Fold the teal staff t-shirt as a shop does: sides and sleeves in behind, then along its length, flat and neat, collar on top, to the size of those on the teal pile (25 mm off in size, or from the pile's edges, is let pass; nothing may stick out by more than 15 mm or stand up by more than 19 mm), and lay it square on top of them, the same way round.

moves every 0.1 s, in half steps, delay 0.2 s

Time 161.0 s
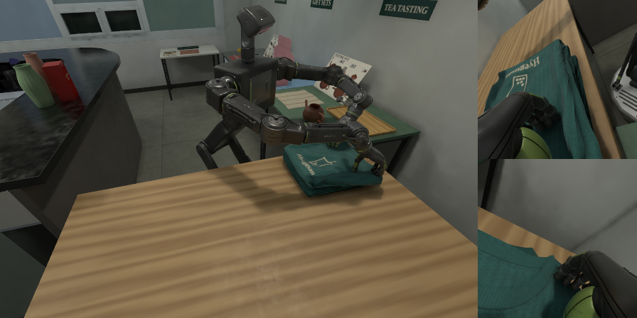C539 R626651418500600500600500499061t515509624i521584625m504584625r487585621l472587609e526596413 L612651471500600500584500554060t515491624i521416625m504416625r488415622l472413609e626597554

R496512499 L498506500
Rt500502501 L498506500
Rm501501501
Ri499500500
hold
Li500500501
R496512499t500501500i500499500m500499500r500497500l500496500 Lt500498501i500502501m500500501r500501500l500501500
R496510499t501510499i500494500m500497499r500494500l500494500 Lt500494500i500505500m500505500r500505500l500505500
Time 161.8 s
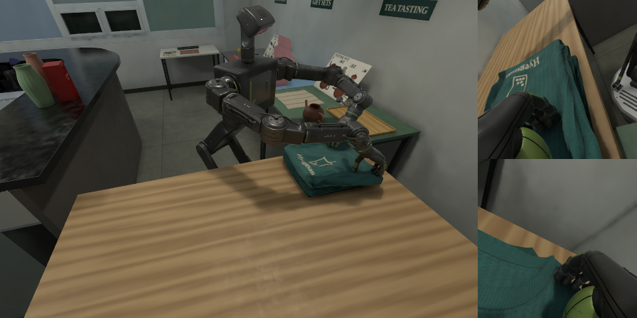C539 R626650418500600500600500499060t515509625i520584625m504584626r487585621l472587609e526597413 L612651470499600500584501554060t515491624i521416626m504416625r488415622l472413609e626597554

R496506499t501522497i500488499m500494499 L498504500t500495500i500504500
Rt502535493i500482498m500490498r500495500l500496500 Lt500496500i500504500m500505500r500505500l500504500
Rt503535491i500482497m500488498r500494500l500495500 L500502502t500496500i500505500m500505500r500505500l500504500
Rt502526492i500484497m500487498r500491500l500491500 Lt500496500m500505500r500505500l500504500
Rt501515495i500486497m500487499r500489500l500489500 Lt500496500i500505500m500505500r500505500l500504500
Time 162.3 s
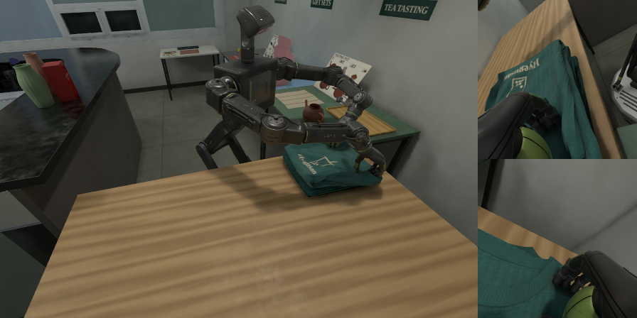C539 R626651418500600500600500499027t516531622i520570624m504576624r487578621l472580609e526597413 L612651470499600500584501554052t515486624i521418626m504420625r488421622l472419609e626597554

Rt501510497i500488497m500489499r500490500l500490500 L500504502t500496500m500505500r500505500l500504500
Rt501509497i500489497m500491499r500492500l500492500 Lt500496500m500505500r500505500l500504500
Rt501511496i500488497m500492499r500493500l500493500 Lt500496500i500505500m500505500r500505500l500504500
Rt501512495i499487496m500492498r500494500l500494500 Lt500495500i500505500m500506500r500505500l500505500
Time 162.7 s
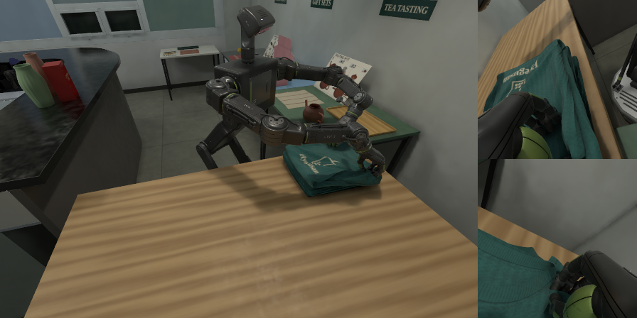C539 R626651418500600500600500500001t517546618i521560623m504563623r487565621l472567610e526597413 L612651470499600500584501554045t515482625i521420626m504425626r488428622l472424609e626597554

Rt501513494i499486496m500492498r500495500 Li500505500m500506500r500505500l500505500
Rt501515493i499485495m500492498r500496500l500496500 Lt500495500i500506500m500506500r500505500l500505500
Ri500485495m500492498r500497500 Lt500495500i500506500m500506500r500505500l500505500
Rt502517492i500484494m500492497r500497500l500497500 Lt500495499i500506499m500507499r500505500l500506500
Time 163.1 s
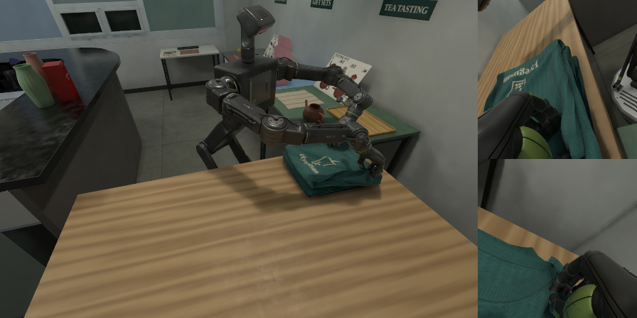C539 R626651418501600500600499500000t517546619i520559624m504560624r487559622l472561610e526597413 L612651470499600500584501554037t515478625i521422626m504430626r488434622l472430609e626597554

Ri500483494m500491497r500497500l501497500 Lt500495500i500507499m500507499r500505500l500506500
Rr500497500 Lt500495500m500507499r500505500l500506500
Rt502518491i498483493 Lm500506500r500505500l500506500
Rt501519491i498482493m501491496r500497500l500498500 Lt500495500i500505500m500506500r500505500l501506500
